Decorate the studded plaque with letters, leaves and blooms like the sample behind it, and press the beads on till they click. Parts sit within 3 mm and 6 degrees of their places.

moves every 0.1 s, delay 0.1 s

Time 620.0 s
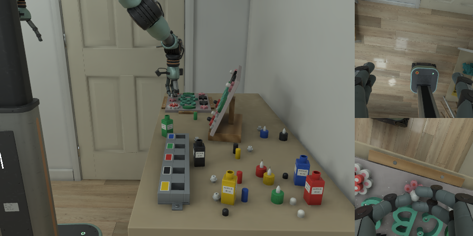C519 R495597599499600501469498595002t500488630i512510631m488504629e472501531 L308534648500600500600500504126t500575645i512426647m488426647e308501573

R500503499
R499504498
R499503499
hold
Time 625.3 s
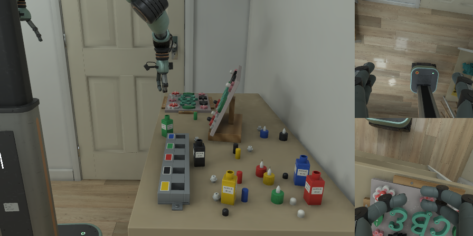C519 R483588587501600500479500598020t500481629i512518631m488517630e479494515 L308534648500600499600500504126t500575645i512426647m488426647e308501573

R471485455500513501500
R476487462500512501500
R481490471500510501500
R488494481499508501500
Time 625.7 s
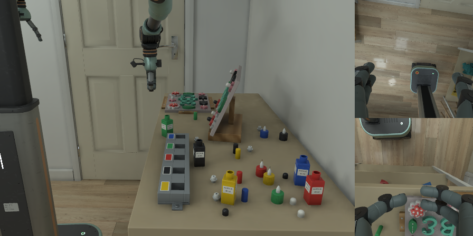C519 R471581567501600500498500600020t500481629i512518631m488517630e489475505 L308534648500600500600500504126t500575645i512426647m488426647e308501573

R494497490499505501500
R497498495
hold
hold
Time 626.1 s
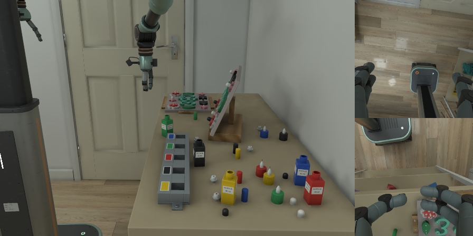C519 R468580564500600500504500600020t500481629i512518631m488517630e490473504 L308534648500600500600500504126t500575645i512426647m488426647e308501573

hold
B498499498
B493495494
B486490487
B477484479
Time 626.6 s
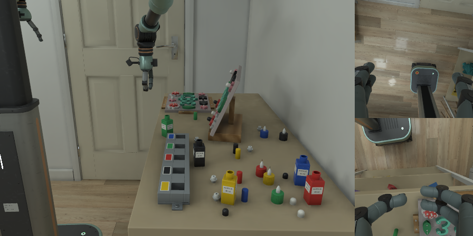C519 R469580562500600499505501600020t500481629i512518631m488517630e491473503 L309534648500600499600500504126t500575645i512426647m488426647e310501573

R503500496501500500500 B469478472
B461473465
B455469460
B451467456
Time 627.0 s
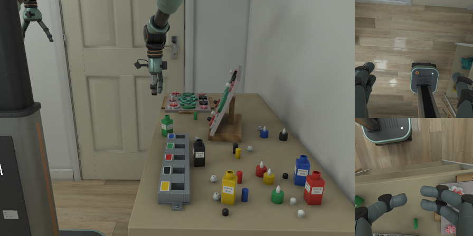C519 R481580543500600500512500599020t500481629i512518631m488517630e499473481 L329534640500600499600500496126t500575645i512426647m488426647e323501564

R499498499 B446464451
B443463448
B440462446
B440461446
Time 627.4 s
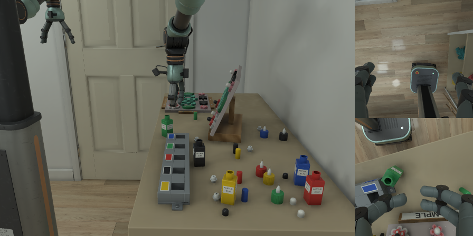C519 R501580504500600500526500597020t500481629i512518631m488517630e509473441 L363534621500600499598500482126t500575645i512426647m488426647e347501548

B440461446
B440460446
B442462447
B448465452
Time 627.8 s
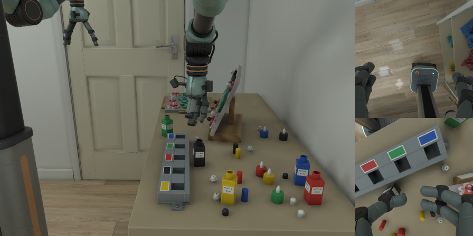C519 R515580457500600500541500591020t500481629i512518631m488517630e514473394 L398534595500600499594500467126t500575645i512426647m488426647e370501524

B452468456
B456471460
B462475465
B469479472
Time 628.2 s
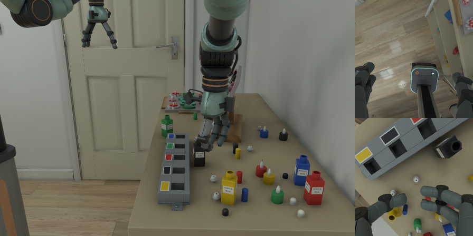C519 R522580417500600500552500585020t500481629i512518631m488517630e512473355 L423534568499600500589500455126t500575645i512426647m488426647e386501503

B477483479
B485489486
B493495493
hold
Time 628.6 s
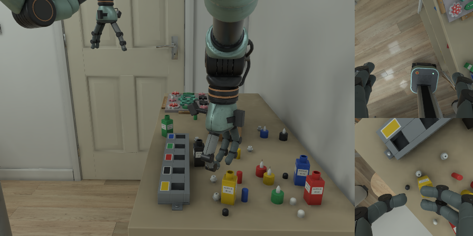C519 R523580396500600500558500582020t500481629i512518631m488517630e509473335 L434533553500600500586500449126t500575645i512426647m488426647e394501491

hold
hold
hold
hold
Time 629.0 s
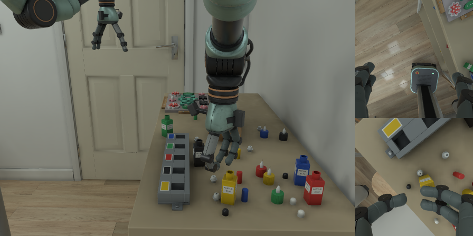C519 R523580396500600500558500582020t500481629i512518631m488517630e509473334 L435534555500600499586500449126t500575645i512426647m488426647e394501491

hold
hold
hold
hold
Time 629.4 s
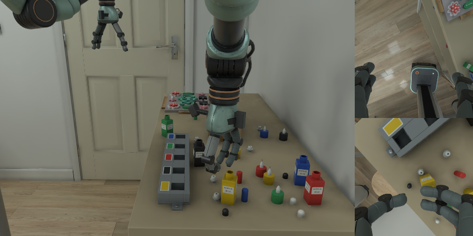C519 R523580395500600500558500581020t500481629i512518631m488517630e509473334 L435534553500600500586500449126t500575645i512426647m488426647e394501491

hold
R501500498500504500500
R504501496500508500500
R514504494500515500500
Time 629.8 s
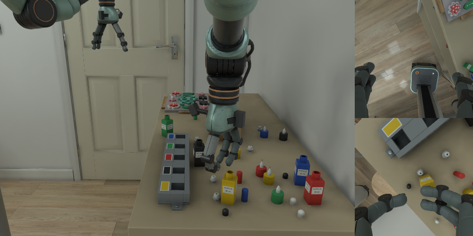C519 R523580395500600500559500580020t500481629i512518631m488517630e509473334 L435534554500600500586500449126t500575645i512426647m488426647e394501491

R526508491500523500500
R539514488500530500500
R549519487500534499500
R551521488500534499500
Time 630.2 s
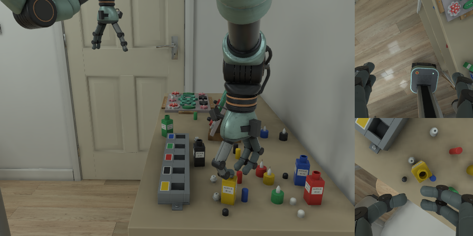C519 R534584392499600500581501559020t500481629i512518631m488517630e510474336 L435534554500600500586500449126t500575645i512426647m488426647e394501491

R549521490500532499500
R544521492500528499500
R537520495500522499500
R529516498500515499500
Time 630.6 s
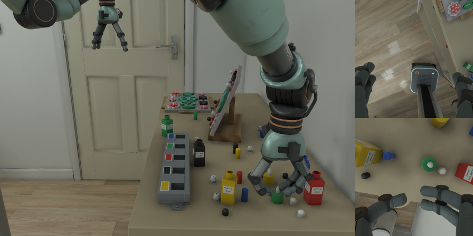C519 R554593388500600500599500517020t500481629i512518631m488517630e508487344 L435534554500600500586500449126t500575645i512426647m488426647e394501491

R522512500500508499500
R514508500
R507505500
R503501499
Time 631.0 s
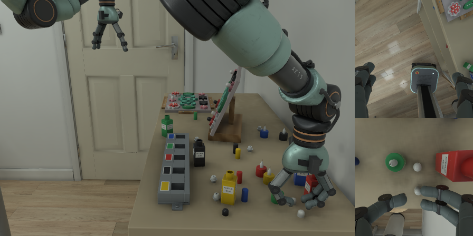C519 R564599388500600500600500502020t500481629i512518631m488517630e508495354 L435534554500600500586500449126t500575645i512426647m488426647e394501491

R500499499
hold
hold
R499502499
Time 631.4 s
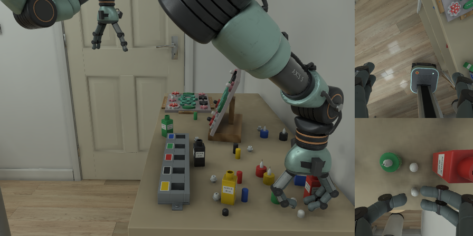C519 R565600387500600500600500503020t500481629i512518631m488517630e509495355 L435534554500600500586500449126t500575645i512426647m488426647e394501491

R499507498
R499510498
R499509499
R498507500
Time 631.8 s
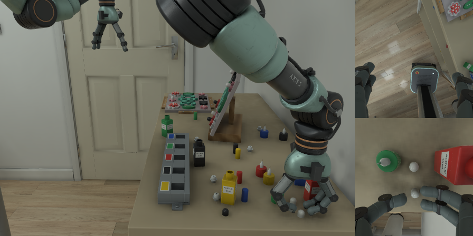C519 R566603387500600500600500503020t500481629i512518631m488517630e508497357 L435534554500600500586500449126t500575645i512426647m488426647e394501491

R498505500
hold
hold
hold
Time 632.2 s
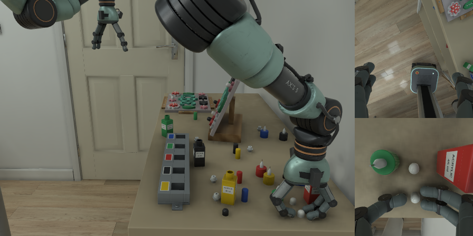C519 R565606387500600500600500503020t500481629i512518631m488517630e507499360 L435534554500600500586500449126t500575645i512426647m488426647e394501491

hold
Rt500505500i500496500m500496500
Ri500495500m500495500
Rt500505500i500495500
Rt500504500i500495500m500495500
Ri500495500m500495500
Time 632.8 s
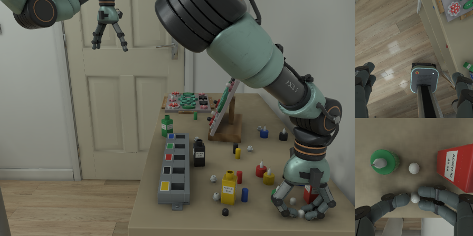C519 R565606387500600500600500503011t500485629i512514631m488513631e507499360 L435534554500600500586500449126t500575645i512426647m488426647e394501491

Rt500503500i500495500m500495500
Rt500498500i500499500m500495500
Rt500500499i500499499m500500499
Rt500502498i500498498m500499498
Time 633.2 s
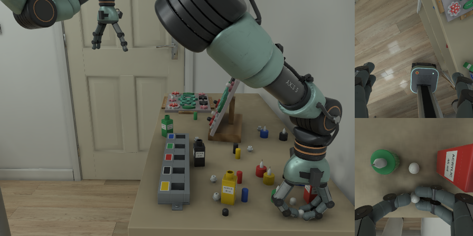C519 R565605387500600500600500503005t500487630i512510631m488509631e507499360 L435534554500600500586500449126t500575645i512426647m488426647e394501491

Rt500504498
R499498500t500503499m500499500
R499495500i500498500
R499490500m500498500
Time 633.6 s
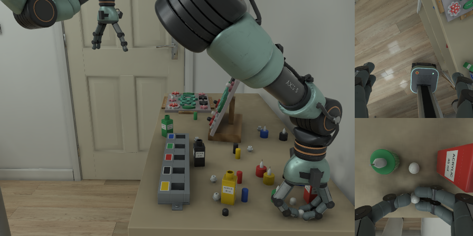C519 R565605387500600500600500503005t500488629i512509630m488509630e508499359 L435534554500600500586500449126t500575645i512426647m488426647e394501491

R496483501499502500500
R491478503500503500500t500503499i500497499
R481474507500503500500
R472472512500504500500m500497499
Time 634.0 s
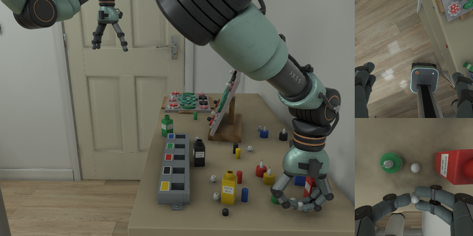C519 R564600388500600500600500501005t500488629i512509631m488509631e508495354 L435534554500600500586500449126t500575645i512426647m488426647e394501491

R462470518500505500500
R455470521501506500500t500504498
R449471523501507501500i500497498
R445473524500508501500
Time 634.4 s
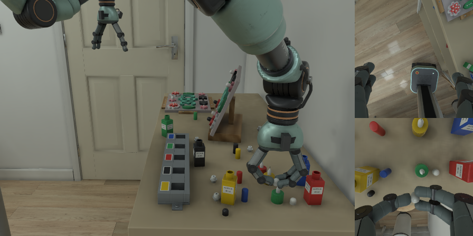C519 R550588394501600500600499494004t500488629i512509631m488508631e509485343 L435534554500600500586500449126t500575645i512426647m488426647e394501491

R442476525500509501500i500496498m500497498
R442480524500510500500
R448485520500510500500
R457490515500509500500
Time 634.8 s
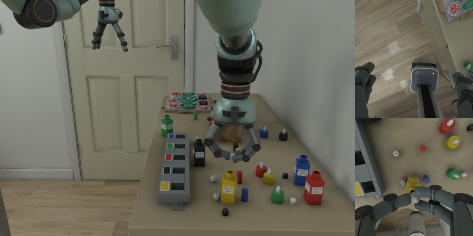C519 R527579404501600499598499482003t500488629i512509630m488508630e505483338 L435534554500600500586500449126t500575645i512426647m488426647e394501491

R470495509501507501500
R481498505501506501500
R491499502
hold
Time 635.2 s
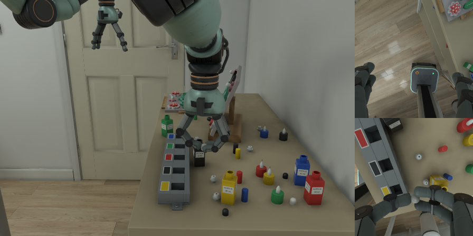C519 R514576409500600500596500471003t500488629i512508630m488508630e495490337 L435534554500600500586500449126t500575645i512426647m488426647e394501491

hold
hold
hold
hold
